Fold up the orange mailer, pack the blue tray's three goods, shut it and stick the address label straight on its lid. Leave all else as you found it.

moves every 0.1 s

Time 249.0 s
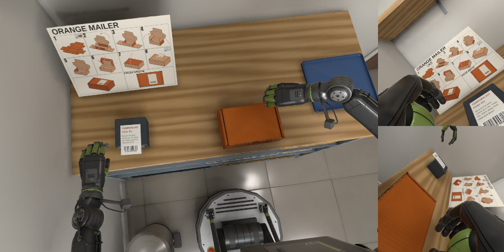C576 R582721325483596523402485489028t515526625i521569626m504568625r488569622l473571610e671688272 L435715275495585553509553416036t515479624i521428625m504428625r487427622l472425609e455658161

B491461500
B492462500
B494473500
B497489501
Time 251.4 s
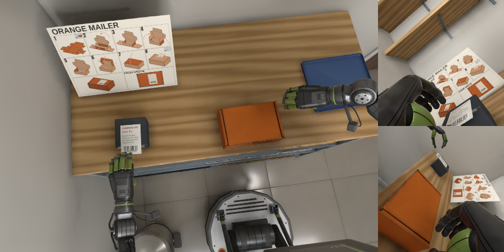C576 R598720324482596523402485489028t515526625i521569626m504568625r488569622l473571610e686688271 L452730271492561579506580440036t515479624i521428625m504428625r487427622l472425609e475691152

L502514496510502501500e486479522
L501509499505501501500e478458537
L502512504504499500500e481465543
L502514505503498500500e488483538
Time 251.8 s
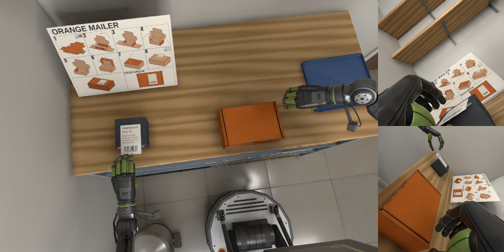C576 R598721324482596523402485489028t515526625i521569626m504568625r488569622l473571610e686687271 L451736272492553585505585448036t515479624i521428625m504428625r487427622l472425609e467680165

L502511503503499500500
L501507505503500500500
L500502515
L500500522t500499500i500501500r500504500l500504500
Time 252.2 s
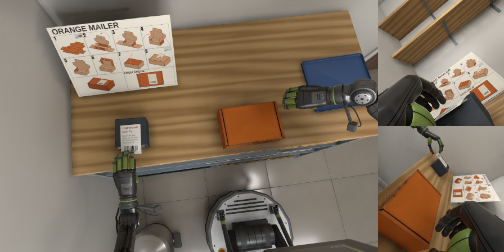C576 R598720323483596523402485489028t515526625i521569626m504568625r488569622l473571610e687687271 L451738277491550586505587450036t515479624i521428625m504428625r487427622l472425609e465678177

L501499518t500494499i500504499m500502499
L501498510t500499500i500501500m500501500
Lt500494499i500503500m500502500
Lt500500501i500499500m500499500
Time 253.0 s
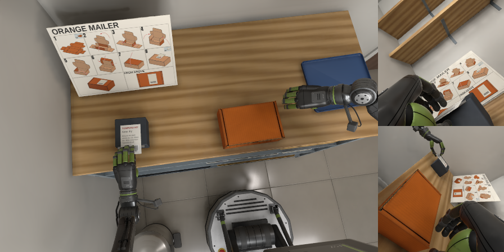C576 R598720324482596523402485489028t515526625i521569626m504568625r488569622l473571610e687687271 L451738281491550586505587450022t515471624i521434625m504433625r487435622l472432609e464677183

Lt500498500i500501500m500499500l500501500
Lt500500501i500501500m500502500
Lt500497500i500502500r500504500l500505500
Lt500499500r500502500l500503500
Lt500497500i500504500m500505500r500503500l500503500
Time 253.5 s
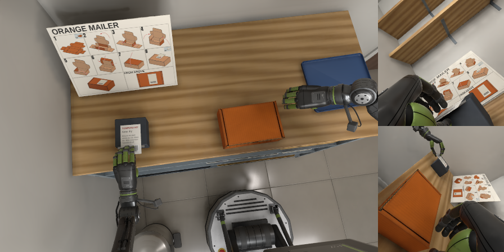C576 R598720324482596523402485489028t515526625i521569626m504568625r488569622l473571610e687687271 L451738281491550586505587450018t516469624i521436625m504436625r487438622l472436609e464677183

Lt500495499i500502499m500501500
Lt499499500i500502500m500502500
Lt500497499i500502500
Lt500501500i500501500m500502500
Lt500497499i500501499
Lt500501501i500501500m500502500r500503500l500503500
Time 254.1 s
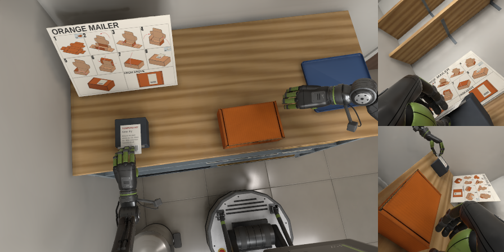C576 R598720324482596523402485489028t515526625i521569626m504568625r488569622l473571610e687687271 L451738281491550586505587450010t515465623i521440625m504439625r487439622l472437609e464677183

Lt500498501i500503501m500504500r500504500l500504500
hold
Lt500498500i500501500m500501500
Lt500492497i500504498m500502499r500505500l500505500
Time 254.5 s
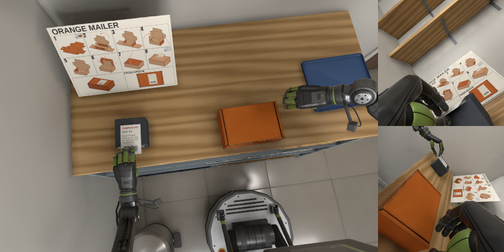C576 R598720324482596523402485489028t515526625i521569626m504568625r488569622l473571610e687687271 L451738281491550586505587450006t515463624i521443626m504443625r487443622l472441609e464677183

Lt500495500i500506500m500505500l500505500
Lt500498501i500504501r500505500l500505500
Lt500500499i500499500m500499500r501501499l500501500
Lt501491496i500501497m500499498r501501499
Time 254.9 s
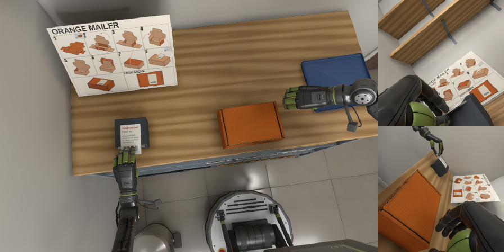C576 R598720323482596523402485489028t515526625i521569626m504568625r488569622l473571610e687687271 L451738280491550586505587450002t515462625i521445626m504445626r487447622l472446609e464677182

Lt502485494i499505497m500501498
Li499506497m500503498
Lt501488495i499507497m500504498
Li500508497l500501500
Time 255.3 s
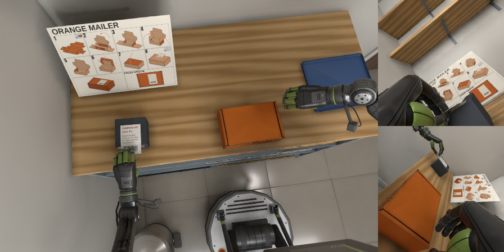C576 R598720324482596523402485489028t515526625i521569626m504568625r488569622l473571610e686687271 L451738281491550586505587450000t515458623i520445624m504444624r488446622l472446609e464677183

L501496499m501504499
L502490497
L502483495
Re499500501 L502476493r500502499e502497475
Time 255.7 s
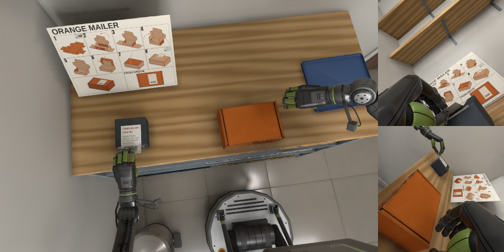C576 R598721324483596522402485489028t515526625i521569626m504568625r488569622l473571610e687687271 L451735280491550586505586450000t515456622i521446624m505445624r488447621l472447609e465678177

Re499500501 L501469494e503493476
L501467495t501491497
L501476497
L501489499
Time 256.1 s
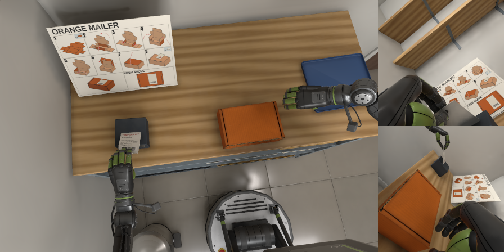C576 R598720323482596523402485489028t515526625i521569626m504568625r488569622l473571610e687687271 L451723278491550586505586450000t516456622i521446624m505445625r488448621l472447609e467675167

hold
hold
L504481499
L510466500
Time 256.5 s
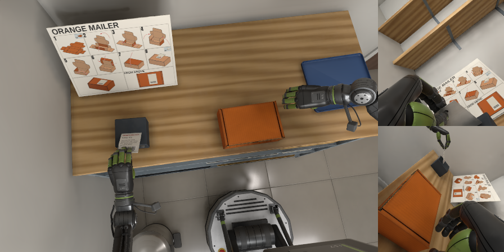C576 R598721324483596522402485489028t515526625i521569626m504568625r488569622l473571610e686687271 L451720279491550586505586450000t515456622i521446624m505445625r488448621l472447609e467675165

L523471502
L536484506
L541494508500499500500
L542498508
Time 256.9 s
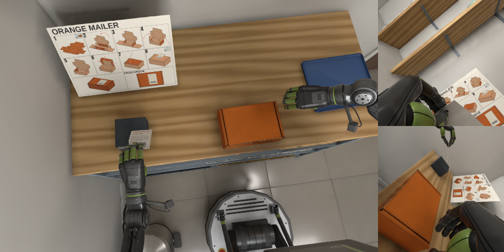C576 R598720323482596523402485489028t515526625i521569626m504568625r488569622l473571610e686687271 L464712281491550586506586450000t516456622i521446624m505445625r488448621l472447609e468675161

L542499508e497503512
L542499508e496504515
L542498507
L542498507
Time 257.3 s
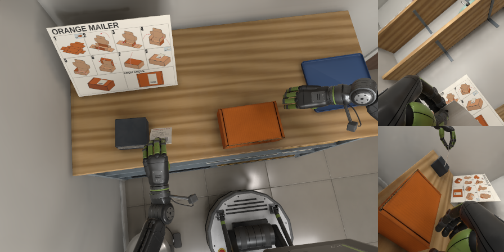C576 R598721324483596523402485489028t515526625i521569626m504568625r488569622l473571610e686687271 L483712285491550586506586450000t516456622i521446624m505445625r488448621l472447609e466676168

L543499508
L543499508
L542499507500499500500
L542499507
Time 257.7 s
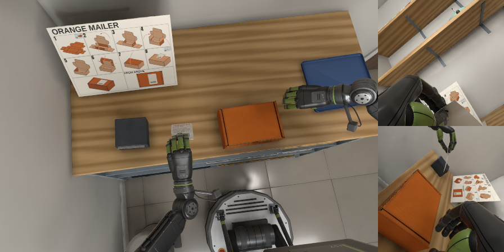C576 R598721324483596523402485489028t515526625i521569626m504568625r488569622l473571610e686687271 L501712289490550586506586450000t516456622i521446624m505445625r488448621l472447609e464677182

L542499507
L542498507e505503549
L542499507e509502553
L542498508500499501500e514507554
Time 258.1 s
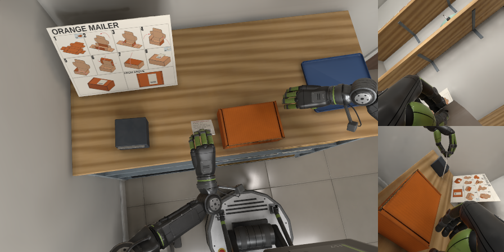C576 R598720324483596523402485489028t515526625i521569626m504568625r488569622l473571610e686687271 L519712293490550586506586450000t516456622i521446624m505445625r488448621l472447609e466678203

L542499508e518511552
L543499507e522510551
L542499507e526509549
L542498507e530510546
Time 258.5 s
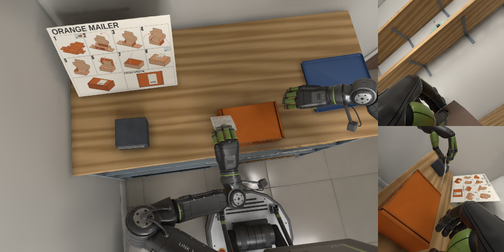C576 R598721324483596523402485489028t515526625i521569626m504568625r488569622l473571610e687687271 L537712298489550586506586450000t516456622i521446624m505445625r488448621l472447609e475683226

L542498507500499500500e532516541
L542499507t502491497i499508497e533523534
L542499507e532529526
L541499507e534531521
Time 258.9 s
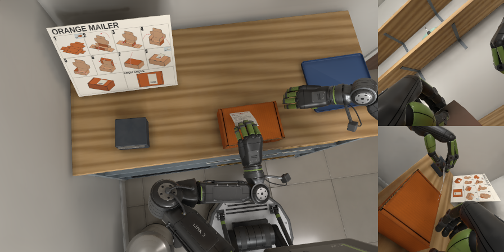C576 R598721324482596523402485489028t515526625i521569626m504568625r488569622l473571610e687687271 L556712302488551585507586450000t516456622i521445625m505445625r488448621l472447609e489692241

L540499507501500500500e535532517
L538499506e534530513
L523499503e522519506
L507498500
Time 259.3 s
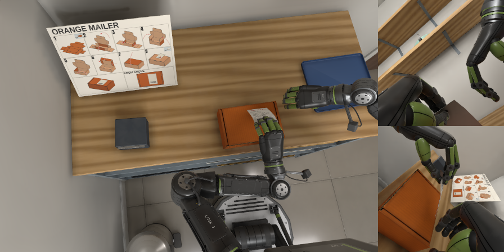C576 R598721324482596523402485489028t515526625i521569626m504568625r488569622l473571610e687687271 L571712305487550586507586450000t516456623i520445625m505445625r488448621l472447609e502704247

hold
L498499499500500499500
hold
L500500500
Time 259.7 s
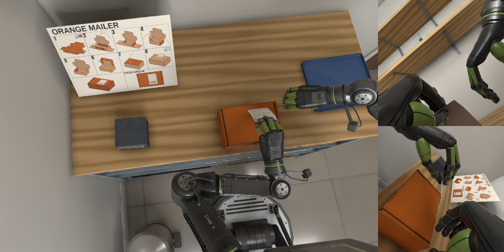C576 R598720324482596523402485489028t515526625i521569626m504568625r488569622l473571610e687687271 L571712305488550586507586450000t516456623i520445625m505445625r488448621l472447609e502704247

L500505503500498500500e503509497
L499510507500497500500e505517494
L498512506e503515493
L499512502e501513493
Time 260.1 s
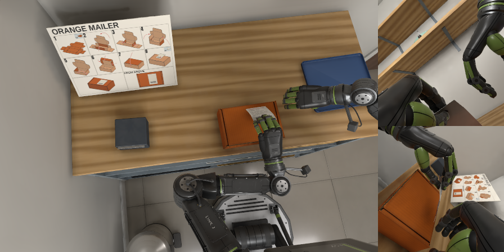C576 R598721324482596523402485489028t515526625i521569626m504568625r488569622l473571610e687687271 L570716308485551585509586450000t516456623i520445625m505445625r488448621l472447609e503709245

L499509500e501511493
L499508499i500509497m499504499l500501500e502511493
L500507497
R497500498 L501507494
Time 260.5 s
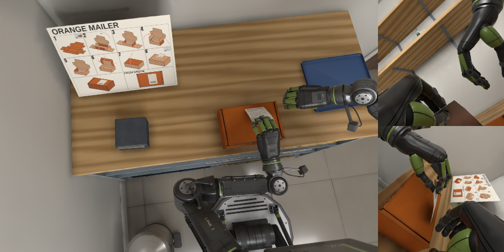C576 R598720324482596523402485489028t515526625i521569626m504568625r488569622l473571610e687687271 L570720307485550585509586450000t516457623i521446625m504445625r488448621l472447609e503714242

R484502495498499498500 L501508492
R469504491495499495500 L501511490t502489496i499509496m501504498l500501500
R461504489494499494500 L500513489
R461506488494498494500 L500515489
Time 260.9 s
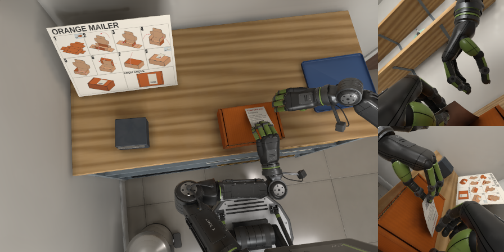C576 R587723320488598516401490488028t515526625i521569626m504568625r488569622l473571610e677686275 L571725304485550585509586450000t516457623i521446625m504445625r488448621l472448609e504717240

R462506489495498494500 L501515491
R465509490495499494500 L501515492
R472516492495499495500e466500506 L501513494
R481523494495498495500e472503503 L501510496500499500500
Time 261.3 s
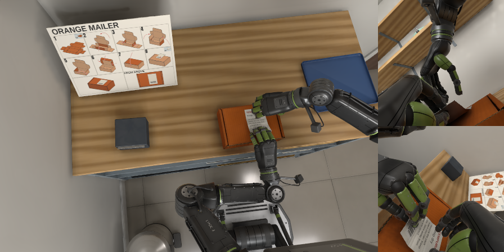C576 R572728316497600508401498486028t515526625i521569626m504568625r488569622l473571610e661686279 L571732301485550585509586451000t516456623i521446625m504445625r488448621l473448609e505721238

R490521497497499497500 L501505498
R498516498
R501512499
R502511499
